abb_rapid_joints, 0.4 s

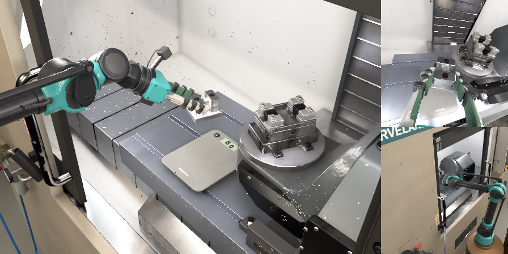R joints 40 -6 95 148 -42 40, 640 -519 221, 34 -75 -57, -91 -41 0, 47. Camera -245 -566 838, 78 6 -62, 6 -100 -1
MoveAbsJ [39.9,-5.9,95.1,147.8,-42.3,40.2], vmax, fine, tool0;
g_MoveTo 46.9;

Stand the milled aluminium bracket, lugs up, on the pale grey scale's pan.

MoveAbsJ [39.8,-3.4,110.0,148.6,-42.0,39.3], vmax, fine, tool0;
g_MoveTo 37.6;
